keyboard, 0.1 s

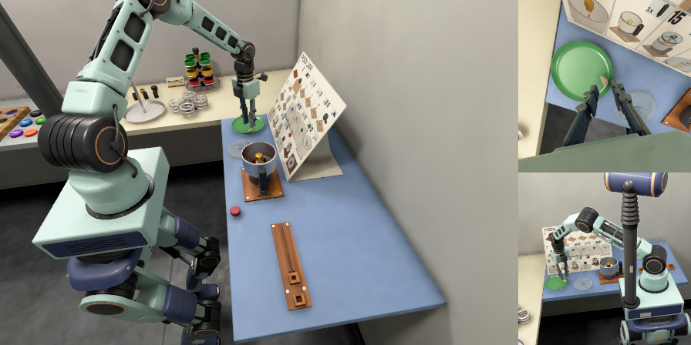R -72 570 894, 0 100 0, 71 0 -70, 30. Base. Camera 1435, -4 70 71, 100 5 0

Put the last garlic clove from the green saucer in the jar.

> a1 f4 w1
